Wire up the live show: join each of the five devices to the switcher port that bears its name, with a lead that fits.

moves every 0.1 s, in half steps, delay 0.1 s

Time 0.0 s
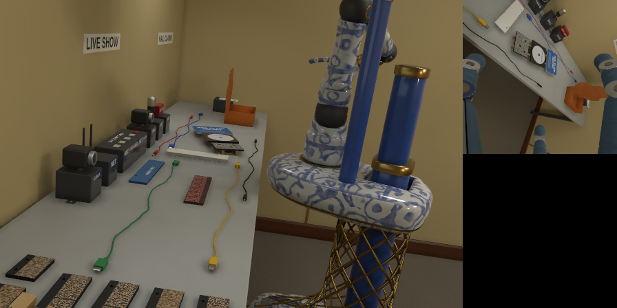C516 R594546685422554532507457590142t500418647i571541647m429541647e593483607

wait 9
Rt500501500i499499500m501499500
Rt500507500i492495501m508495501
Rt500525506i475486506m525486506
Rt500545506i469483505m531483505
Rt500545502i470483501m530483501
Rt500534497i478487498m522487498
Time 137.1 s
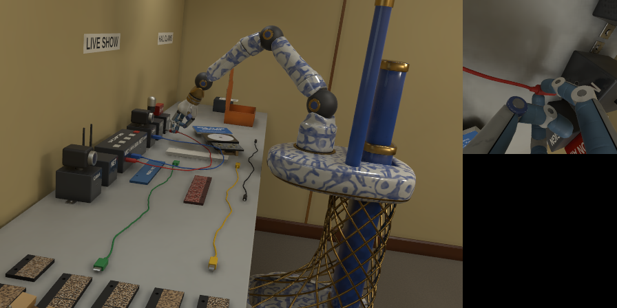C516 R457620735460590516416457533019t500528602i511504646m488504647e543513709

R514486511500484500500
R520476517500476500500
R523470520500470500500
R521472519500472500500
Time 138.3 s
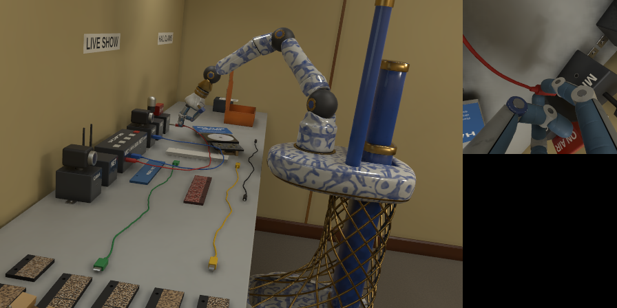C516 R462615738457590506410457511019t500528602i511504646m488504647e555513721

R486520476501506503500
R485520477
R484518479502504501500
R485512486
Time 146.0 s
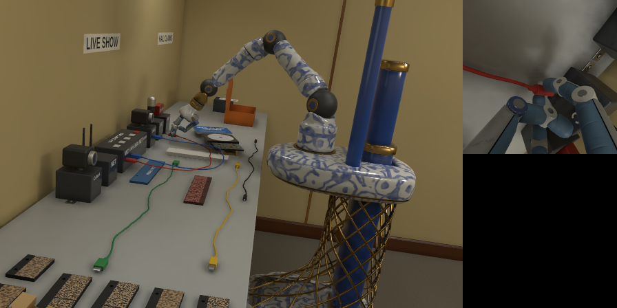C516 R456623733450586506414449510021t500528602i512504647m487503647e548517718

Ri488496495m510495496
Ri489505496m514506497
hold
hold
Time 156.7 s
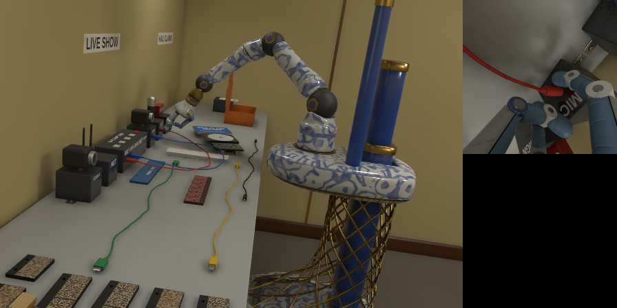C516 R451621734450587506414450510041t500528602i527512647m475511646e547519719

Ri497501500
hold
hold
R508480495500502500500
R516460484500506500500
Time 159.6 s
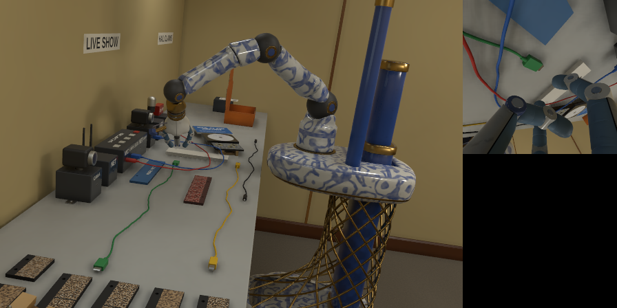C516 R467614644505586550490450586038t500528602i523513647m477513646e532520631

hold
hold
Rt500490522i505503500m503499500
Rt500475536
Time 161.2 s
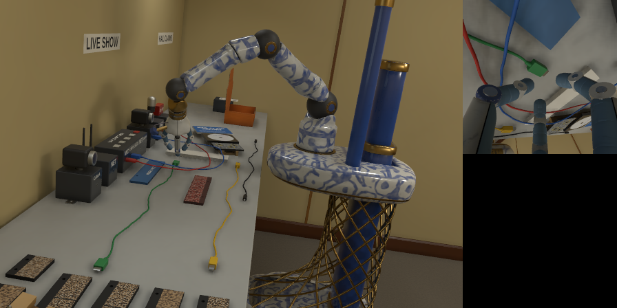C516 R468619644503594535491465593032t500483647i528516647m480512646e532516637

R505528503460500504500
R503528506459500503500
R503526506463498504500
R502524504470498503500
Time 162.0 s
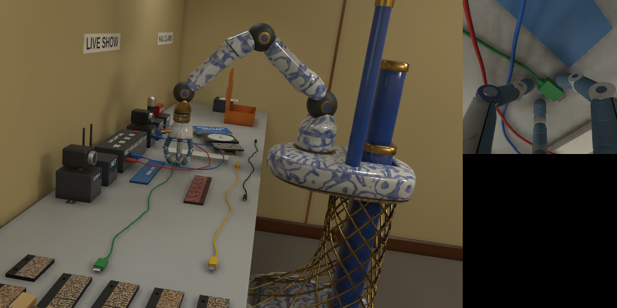C516 R468629645500600500491500600032t500483647i528516647m480512646e529513654

hold
R500498500i501499500
R498496499
hold
hold
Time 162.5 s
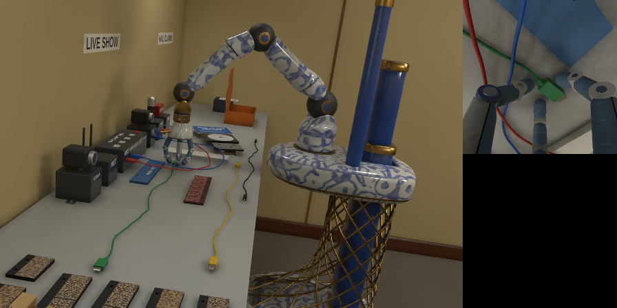C516 R468628644500600500491500600032t500483647i528515647m480512646e529513654

Ri500501500
hold
Rt500509500i492496500m508495500
Rm512493500
Ri493496500m510494500
Rt500503500
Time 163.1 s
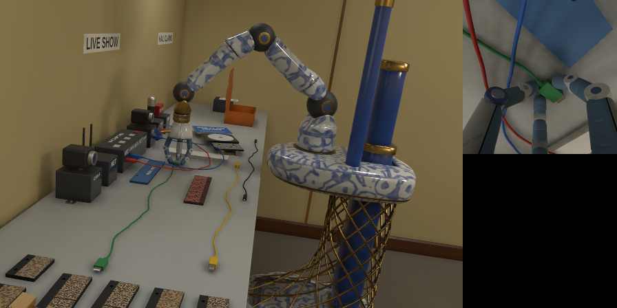C516 R468628644500600500491500600017t500490647i522513647m487507647e529513654

Rt500504499i495498499m506497499
Rt500505499i493497498m508496498
Rt500505498i491496498m510496497
Rt500505497i489495496m511496495
Ri488494495m512496493
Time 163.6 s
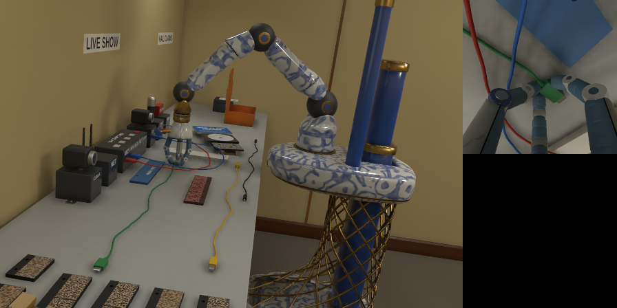C516 R468628644500600500491500600013t500492647i522512648m490505648e529513654

Rt500504496i486493494m513497491
hold
hold
R500488500
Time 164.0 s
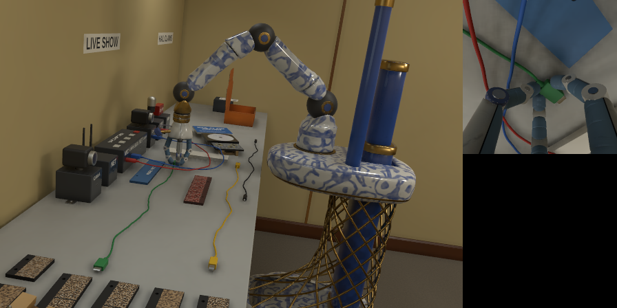C516 R468628644500600500491500600013t500492645i522512647m491504646e529513654

R500476500
R500464500
R500460500e516480512
R500472500
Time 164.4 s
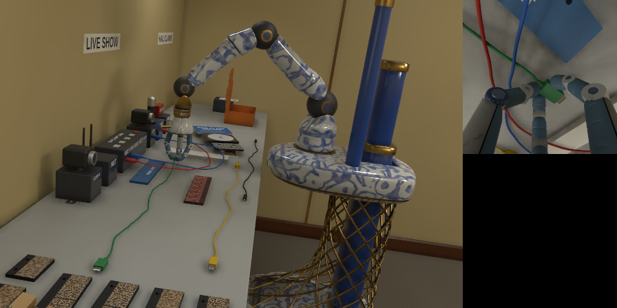C516 R468623644500600500491500600013t500492645i522512647m491504646e531510655

R502490501
hold
R500498500
hold
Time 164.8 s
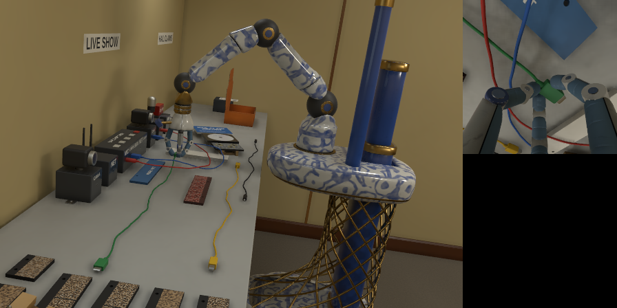C516 R468620644500600500491500600013t500492645i522512647m491504646e533509656

R500498500
R498484503500496500500
R496472507502490501500
R496470511506480501500
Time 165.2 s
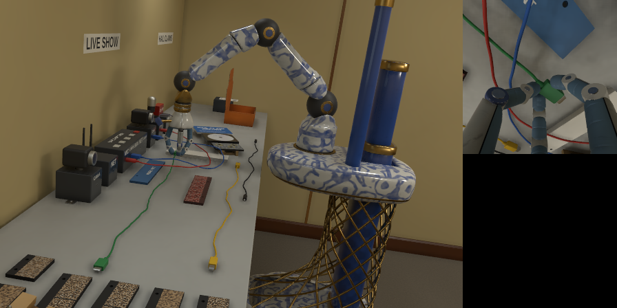C516 R468618645500600500489500599013t500492645i522512647m491504646e533508656

R494478515512470500500
R492482518512464500500
R491484520512464500500
R492484521512464503500
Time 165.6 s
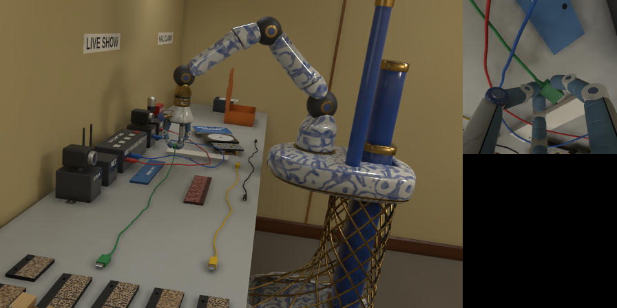C516 R466613649498600509464491593013t500492645i522512647m491504646e535506656

R492486521511464504500
R492488521511464504500
R491488523511466504500
R491488523510466506500
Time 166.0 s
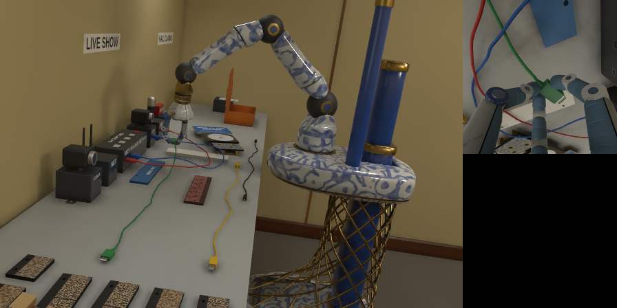C516 R464611653493599515444484581013t500492645i522512647m491504646e536505657

R491488523510464506500
R490490524510464506500
R490490524509466508500
R490490524509466508500
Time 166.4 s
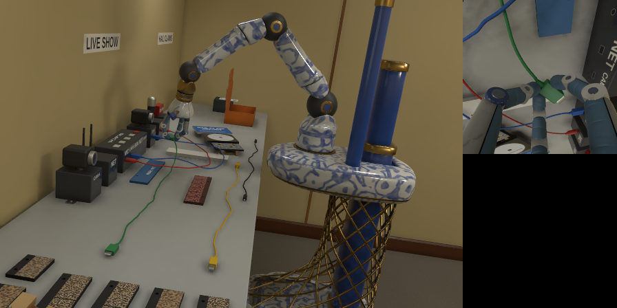C516 R462608659482596520424474560013t500492645i522512647m491504646e539502659

R490490524508464510500
R490490524508464510500
R490490524508464510500
R490490524506464510500
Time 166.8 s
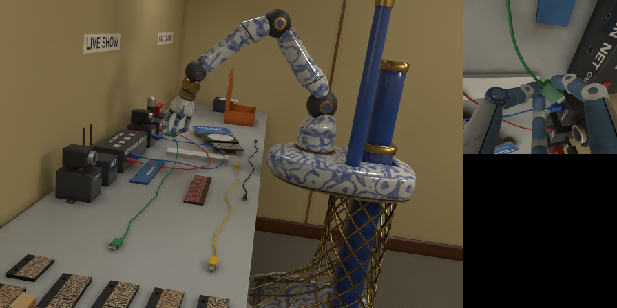C516 R460606664472594520414466539013t500492645i522512647m491504646e542500661

R489492526506466510500
R488492528505466512500
R487492525503464511500
R489492526503464511500
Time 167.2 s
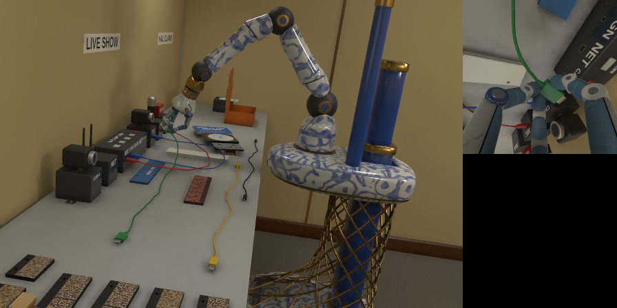C516 R457604669460590515410458514013t500492645i522512647m491504646e545497665

R489492526503466511500
R490492522501472510500
R492494518500480507500
R494496510500490504500
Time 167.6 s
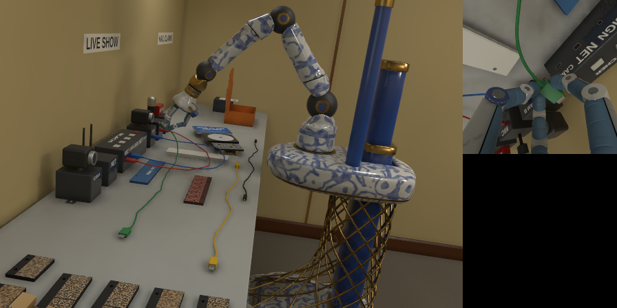C516 R454602674451587506413451493013t500492645i522512647m491504646e547496673

hold
R500500500
hold
hold
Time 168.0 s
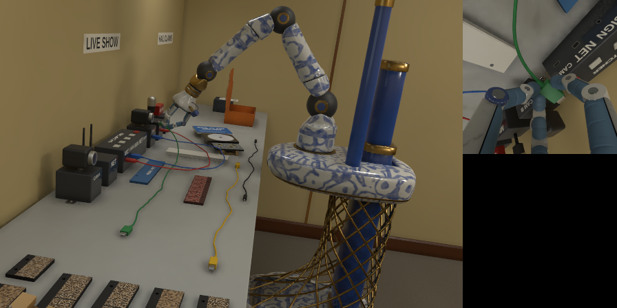C516 R454602675450586505414450491013t500492645i522512647m491504646e547496676

hold
hold
R495512497497498489500
R487526495494498478500
R482534494491498472500
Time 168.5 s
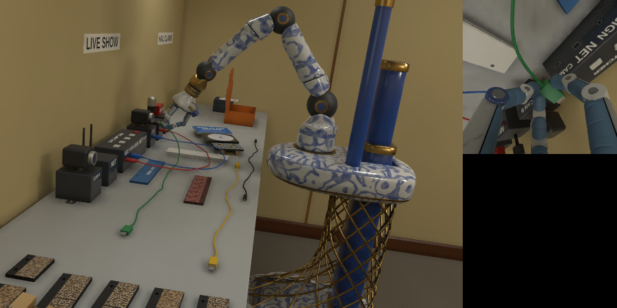C516 R453604674454589503411455491013t500492645i522512647m491504646e544499679

R482534492491498469500
R480534491492496467500
R479536492492496467500
R479536492492498470500
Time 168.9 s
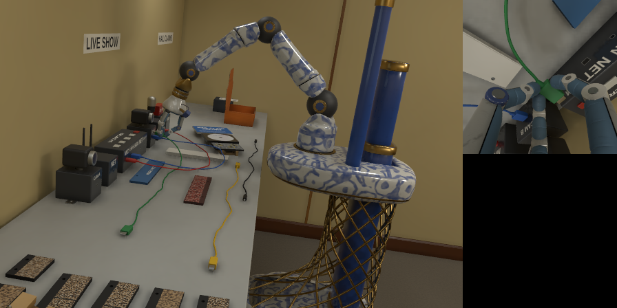C516 R450611673473596497404473491013t500492645i522512647m491504646e535508685

R481534493493498473500
R485530494495498481500
R490524497
R497512498
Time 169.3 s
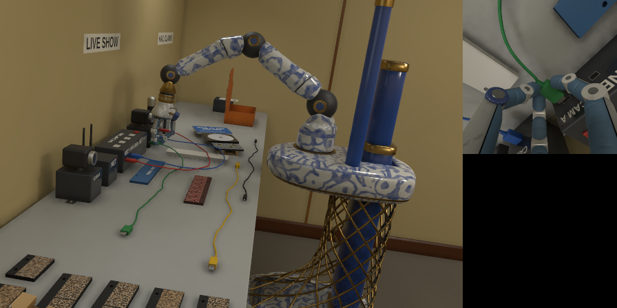C516 R447618671493599492401492491013t500492645i522512647m491504646e524522686

hold
hold
hold
hold
R495500501
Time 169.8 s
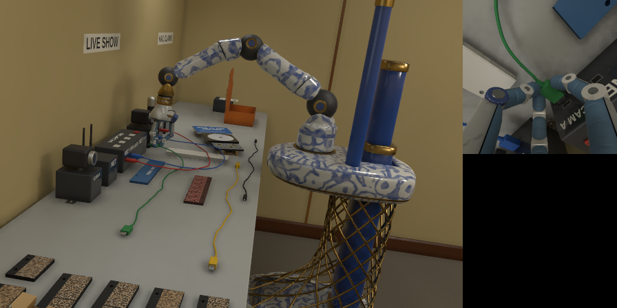C516 R446620671493599492401492491013t500492645i522512647m491504646e523523686

R492500502
R492500502
R492500502
R493500500
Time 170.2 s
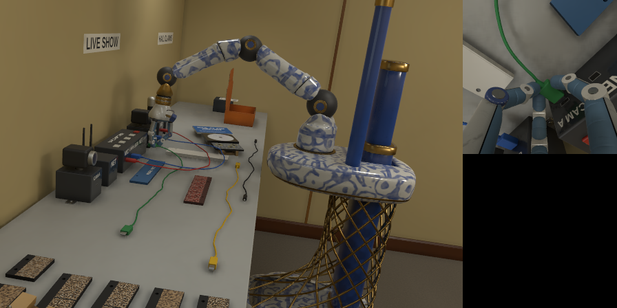C516 R445620671493599492401492491013t500492645i522512647m491504646e523524686

R491500499
R488498500
R487498502
hold
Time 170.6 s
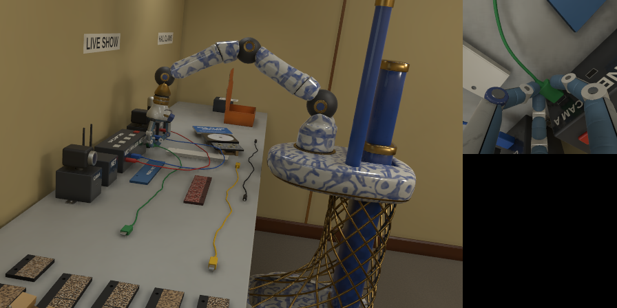C516 R443620672493599492401493491013t500491646i522511647m490504646e522526685

R496500500500500500500t500502502i496502499m502502502
R496500500t500503502i494503498m502504502
Rt500505501i492504497m504506502
Rt500507499i490504496m506506500
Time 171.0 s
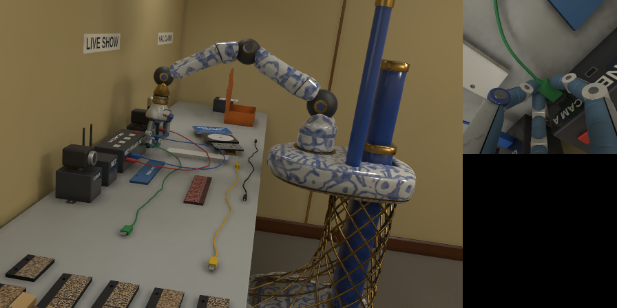C516 R442620672494599492401493490016t500490649i522512647m489505648e521527685

Rt500510496i489502496m508505498
Rt500511492i488499496m510503495
R494500499501502503500
R491500499500502512500
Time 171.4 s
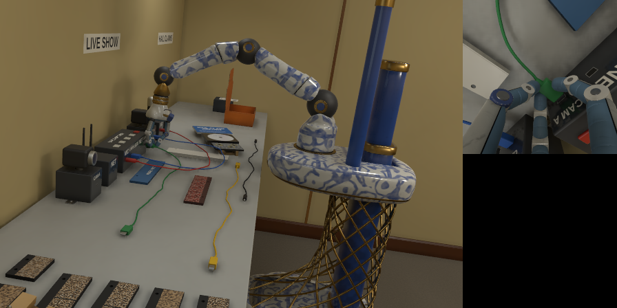C516 R443620672494599492401493491015t500491648i520515646m490507648e521527685

R488500500502500520500t500501498i499494501m503496497
R486498501502500524500t500502498i499492501m505495496
R484500500502500524500t500506497i497491501m507495496
R486500501503500523500t500513494i495496500m509498496
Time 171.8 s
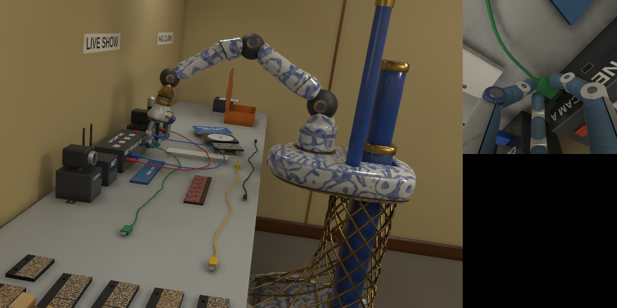C516 R441620672481598493402480491017t500485649i522508647m490502646e524522686

R484498500502500520500t500521491i492501499m510502497
R479498499501500514500t500529486i491507497m510506498
R477498500
R475498499t500512495i498506498m500505501
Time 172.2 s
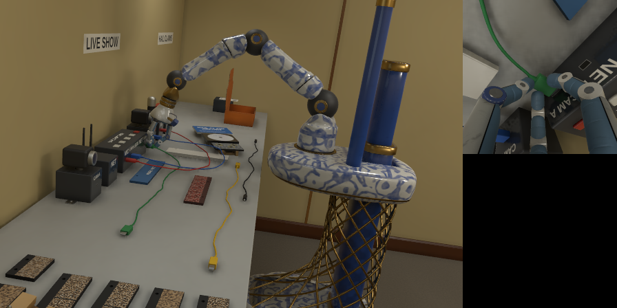C516 R441620672471596495405471490015t500484650i520509647m492503646e527518686

Rt500518492i499507499m499506502
Rt500527487i498508499m499508502
Rt500537480m499507502
Rt500540476i498501500
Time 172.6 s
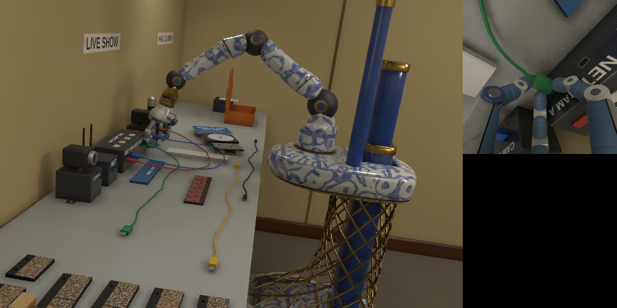C516 R440619673472596495405471490020t500481650i519516646m492506647e526519686

R476500497501500514500t500541473i499494501m499504501
R472500497500500523500
R468500495501500522500t500510496i499491500m501495498
R465500493501500514500t500515494i497488498m502492498
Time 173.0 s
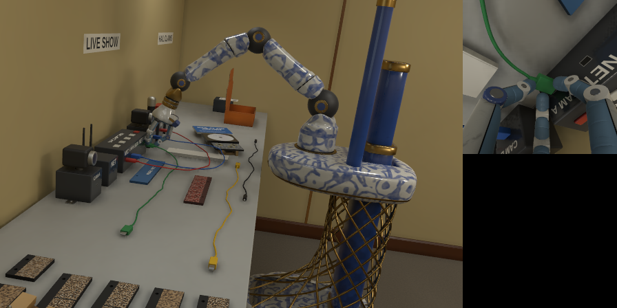C516 R440619673464593496407463490021t500483649i522513648m491509648e528516685

Rt500523491i495488497m501495499
Rt500536483i494492496m502498499
Rt500539480i492499496m501501500
Rt500541476i491506497m500501500
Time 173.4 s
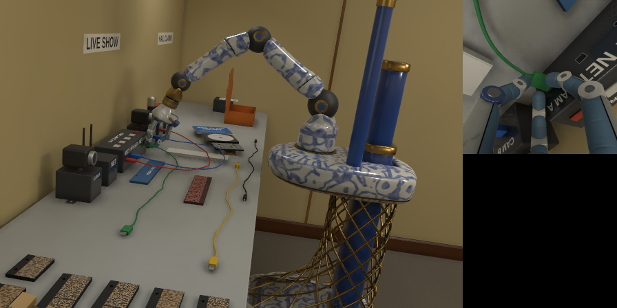C516 R439619673463593496408463490018t500479651i521504646m492503646e528516684

R471506494498500511500
R468506495500500519500
R466504494499500525500
R462502494499502521500t500516494i497506501m500501500
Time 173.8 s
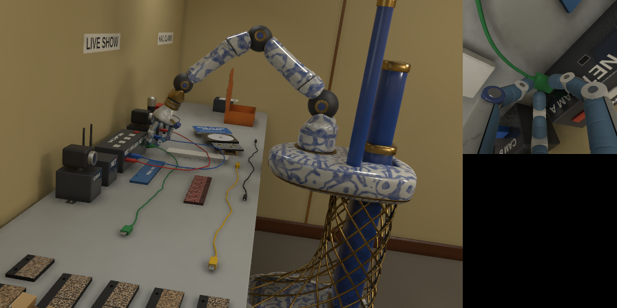C516 R440619673459591497409459489017t500483649i522508646m492504646e529515684

R459500494t500523491i495508501
Rt500533486i494509501
Rt500536484i499500500
Rt500540480i502495500
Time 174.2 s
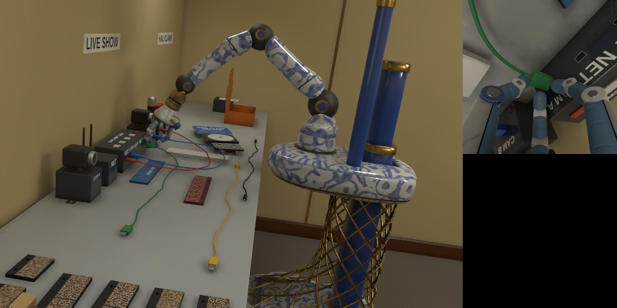C516 R439619673456590497411456490021t500478652i517517647m492505646e530513683

Rt500543474i504494499
Rt500544470i506491499
R494506499500500500500t500544469i507489498
R491504499t500543468i509487499
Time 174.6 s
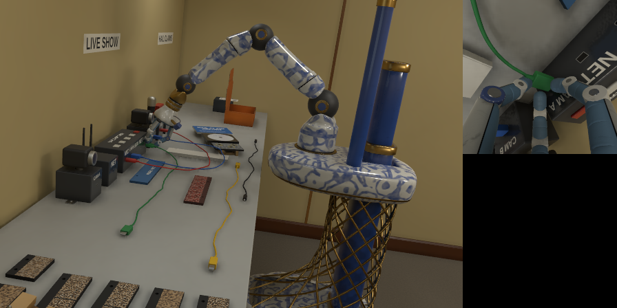C516 R440619673457590497411457490018t500482649i520513646m492505646e530513683

Rt500538468i503489499
Rt500532475i494498501
Rt500527485i492506502
Rt500521493i488514501m501499500
